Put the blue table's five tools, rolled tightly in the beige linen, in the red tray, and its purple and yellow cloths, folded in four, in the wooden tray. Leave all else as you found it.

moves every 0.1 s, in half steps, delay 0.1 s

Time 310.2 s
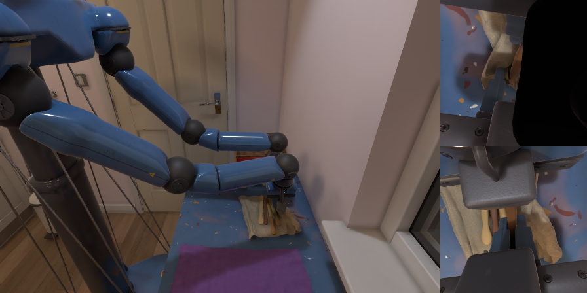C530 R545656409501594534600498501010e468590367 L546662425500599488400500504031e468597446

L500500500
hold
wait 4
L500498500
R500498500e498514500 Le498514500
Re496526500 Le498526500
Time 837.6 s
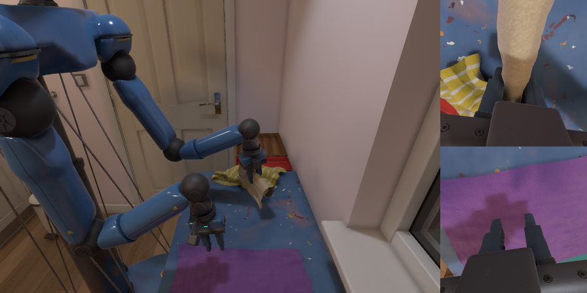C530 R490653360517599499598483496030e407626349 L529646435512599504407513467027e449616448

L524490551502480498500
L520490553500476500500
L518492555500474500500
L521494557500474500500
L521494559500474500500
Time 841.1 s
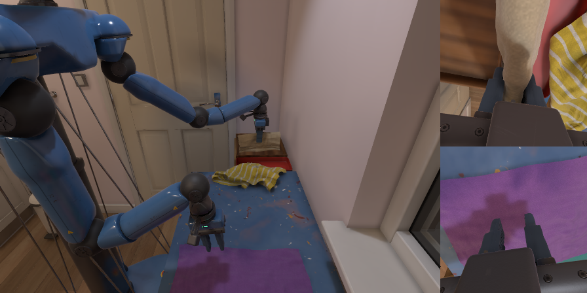C530 R490653360517599499598483496030e407626349 L543646517500600504495504400027e470596484

L504508542506500500500
L504508542506500500500
L504506542506500500500
L504506542506500500500
L504506542506500500500
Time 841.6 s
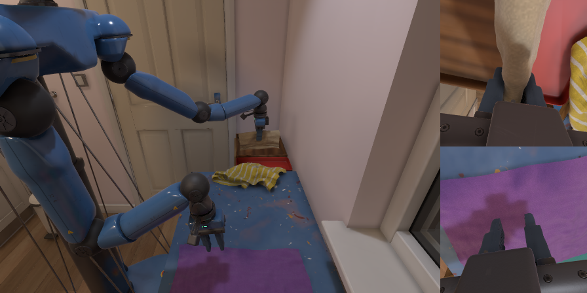C530 R490653360517599499598483496030e407626349 L544649528500600509495509401026e472590489

L504504538
L501502522504500498500
hold
hold
hold
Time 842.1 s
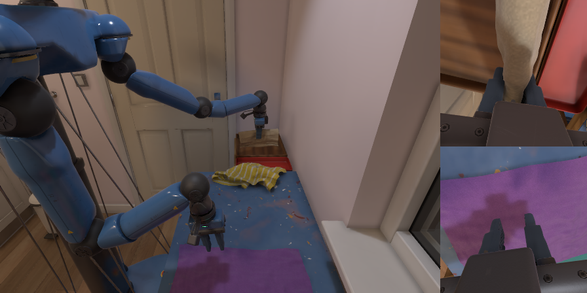C530 R490653360517599499598483496030e407626349 L545650535501599512496512401026e473588491

hold
R500504500 L500504500
R500518500e498518500 L500516500e504512502
R498534500e498534500 L500532500e502530502
R498542500e498540500 L500542500e502538502
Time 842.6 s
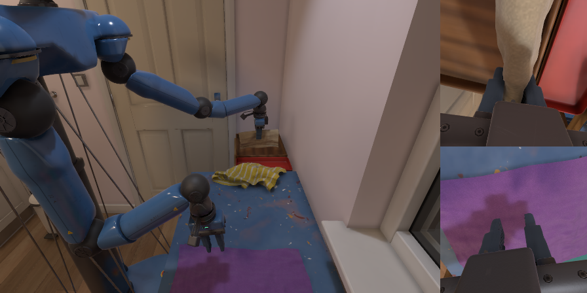C530 R490658360517599499598483496030e406630349 L544654535501599512496512401026e473592491

R500540500e498540500 L500540500e502536502
R500532500e502538500 L500530500e502536502
R500516500e504528500 L498516500e500526500
Re502510500 L498502500500500500500
hold
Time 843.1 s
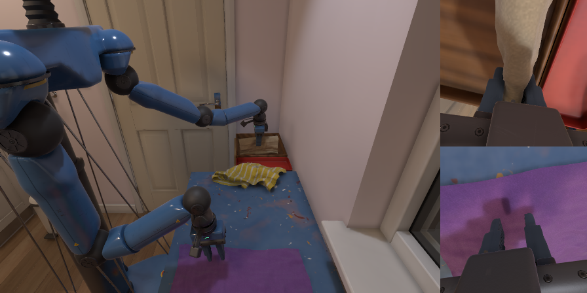C530 R490665360517599499598483496030e407638349 L545661535501599512496512401026e473599491

R498500498
hold
R500500500
L500502498
L500508494498500500500
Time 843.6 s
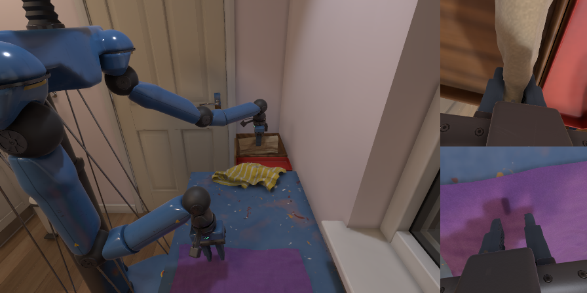C530 R490665360517599499598483496030e407638349 L545661535501599512496512401026e473599491

L500510492
L500510492
L500510490498500500500
L499510488
L499508488498500500500
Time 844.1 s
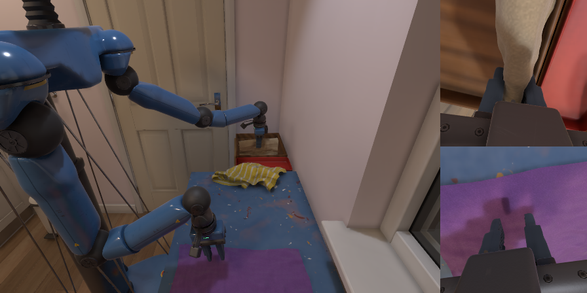C530 R490665360517599499598483496030e407638349 L545664533501599511496511401026e473600490

L499510486
L499510484498500500500
L499508484
L499508484498500500500
L497510482496500500500
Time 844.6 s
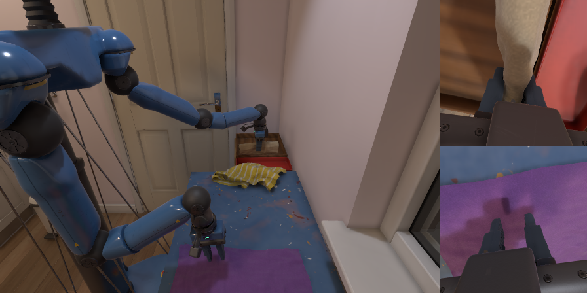C530 R490665360517599499598483496030e407638349 L545667529500600509496509401026e473601488

L497508480
L499506482498500500500
L499506482498500500500
L499504480498500500500
L499504480498500500500
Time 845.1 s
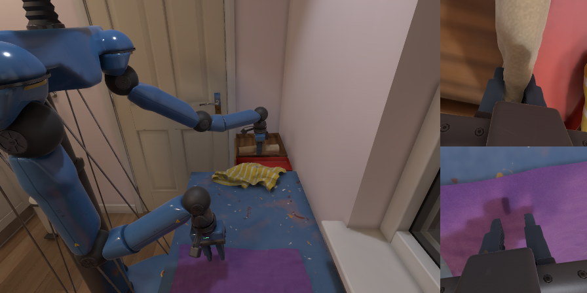C530 R490665360517599499598483496030e407638349 L544669524500600507495507400026e472604486

L499504480498500500500
L499504480498500500500
L499502480496500500500
L499502480
L499500480498500500500
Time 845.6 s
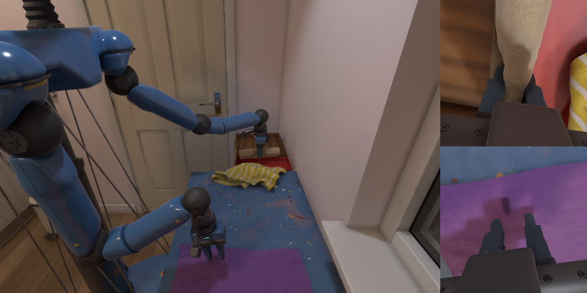C530 R490665360517599499598483496030e407638349 L544671518500600504495504400026e471606484

L499500484
hold
hold
hold
hold
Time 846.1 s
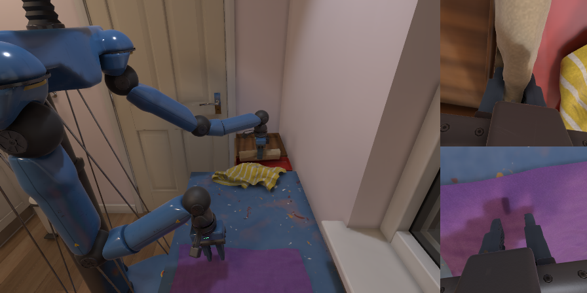C530 R490665360517599499598483496030e407638349 L544671515500600504495504400026e470607483

L500500494498500500500
L501502486
L501504484498500500500
L499504486496500500500
L499506488
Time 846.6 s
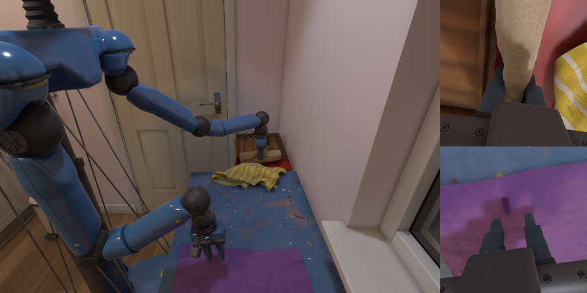C530 R490665360517599499598483496030e407638349 L544672512500600501495501400026e470607482

L500506490496500500500
L500506490
L500506492496500498500
L500508492494500498500
L498508494494500500500
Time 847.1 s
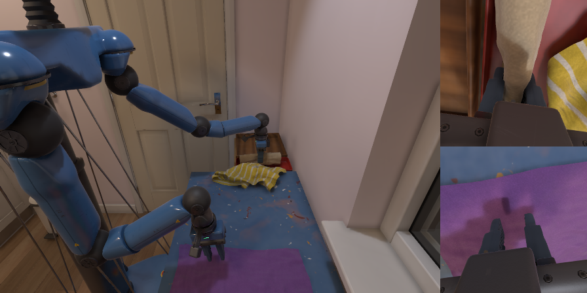C530 R490665360517599499598483496030e407638349 L544674510500600497495497400026e470607482

L498510494494500500500
L500510494494500500500
L500508496494500500500
L500508496494500500500
L500508494494500500500
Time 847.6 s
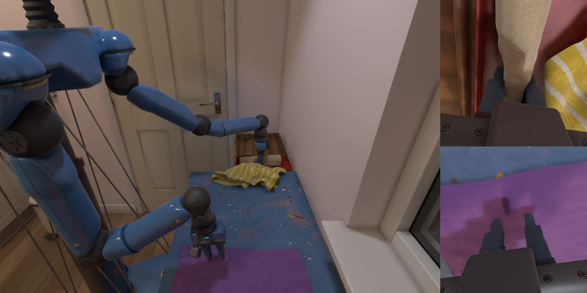C530 R490665360517599499598483496030e407638349 L544677508500600492495492400026e471606483

L500506496494500500500
L498506498494500500500
L500504496
L500506496496500500500
L500506496494500500500
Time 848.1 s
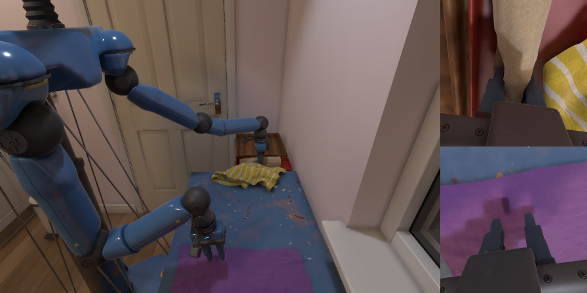C530 R490665360517599499598483496030e407638349 L544679507500599487495487401026e473603484

L498506498494500500500
L498506498494500500500
L500506498
hold
hold
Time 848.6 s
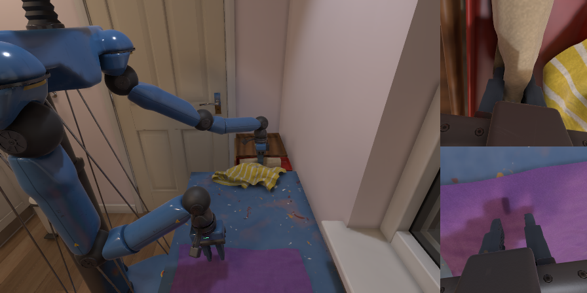C530 R490665360517599499598483496030e407638349 L544680507499599483495483402027e474601486

hold
L498500498
hold
L500498500
hold
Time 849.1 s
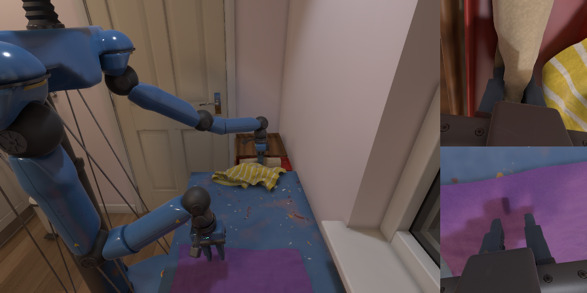C530 R490665360517599499598483496030e407638349 L544680507499599483495483402026e474602486

hold
L500498500498500500503
L500498502
L500498504500500500506
hold
L500498502498500500508
